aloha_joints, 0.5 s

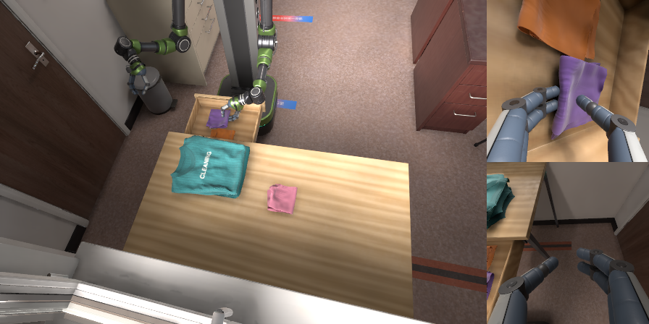R joints 37 12 113 61 -108 63, 570 -402 922, 70 1 -71, 3 -100 2, 27, tips 0 -23 146, 12 21 147, -12 21 147. L joints 0 1 85 77 -75 77, 528 39 704, 27 -55 -79, 4 -81 58, 24, tips 0 21 145, 12 -20 146, -12 -20 146. Torso joints 534. Base. Camera 1421 468 2022, -42 -19 -89, -19 97 -11
[-0.002, 0.020, 1.477, 1.352, -1.317, 1.349, 0.19, 0.000, 0.021, 0.145, 0.012, -0.020, 0.146, -0.012, -0.020, 0.146, 0.649, 0.216, 1.968, 1.056, -1.882, 1.099, 0.21, 0.000, -0.023, 0.146, 0.012, 0.021, 0.147, -0.012, 0.021, 0.147, 0.534, 0.000, 0.000, 0.000]

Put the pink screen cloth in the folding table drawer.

[0.021, 0.010, 1.510, 1.309, -1.332, 1.362, 0.19, 0.000, 0.022, 0.146, 0.012, -0.021, 0.146, -0.012, -0.020, 0.146, 0.649, 0.216, 1.968, 1.056, -1.882, 1.099, 0.21, 0.000, -0.023, 0.146, 0.012, 0.022, 0.147, -0.012, 0.022, 0.146, 0.534, 0.000, 0.000, 0.000]
